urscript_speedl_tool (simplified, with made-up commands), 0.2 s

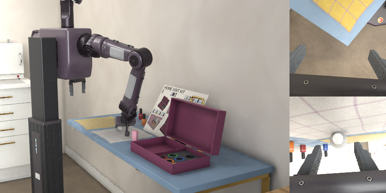R -129 557 2147, -22 50 84, -97 0 -26, 56. L -443 425 2504, 0 100 0, -50 0 -87, 110. Base. Camera 607, 0 18 98, 100 0 0

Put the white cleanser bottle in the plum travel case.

right: speedl(in_tool([0.000, 0.000, 0.016, 0.00, 0.00, 0.00]), a=5)
right: rq_move(125)
left: speedl(in_tool([0.000, 0.000, 0.000, 0.00, 0.00, 0.00]), a=5)
left: rq_move(0)
set_base([0.000, 0.000, 0.00])
